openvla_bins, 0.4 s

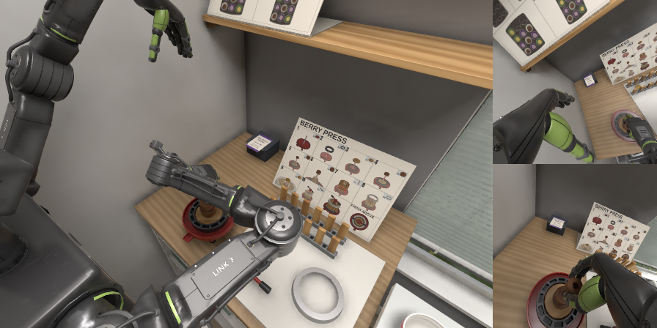R -141 72 779, -12 56 82, 82 -41 40, 27, tips 16 25 124, 24 65 125, 6 69 125, -11 43 56, -22 42 51. L -183 -268 595, -8 85 53, -50 42 -76, 96, tips 15 12 123, 21 -106 124, 4 -106 125, -13 -107 122, -28 -104 102. Base. Camera 1651, -2 -72 -69

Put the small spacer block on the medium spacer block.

129 133 134 124 133 123 33 127 127 129 128 128 128 128 128 128 128 128 128 128 128 128 128 128 128 128 128 128 255 128 128 128 128 128 128 128 128 128 128 128 128 128 128 128 128 128 128
